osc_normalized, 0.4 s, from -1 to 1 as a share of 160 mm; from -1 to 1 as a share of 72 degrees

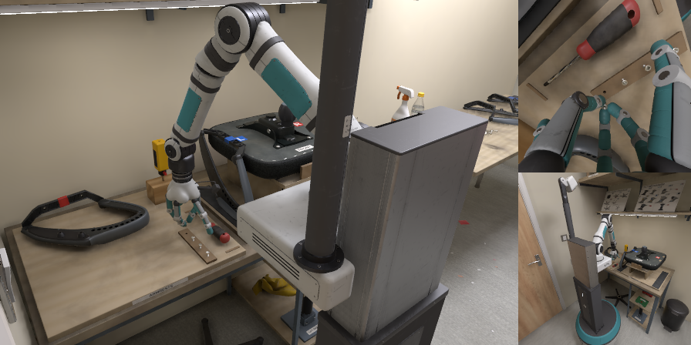R 526 170 78, 0 0 -100, -1 100 0, 8, tips 0 -11 146, 98 -31 140, 7 10 146, -7 10 146, -98 -32 140. Base. Camera -438 608 791, 71 -53 -46, -59 -81 2

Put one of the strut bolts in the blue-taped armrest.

[0.005, -0.040, 0.639, 0.000, 0.000, 0.000, 1.00, 0.000, 0.000, 0.000, 0.000, 0.000, 0.000, 0.000, 0.000, 0.000, 0.000, 0.000, 0.000, 0.000, 0.000, 0.000, 0.000, 0.000, 0.000]
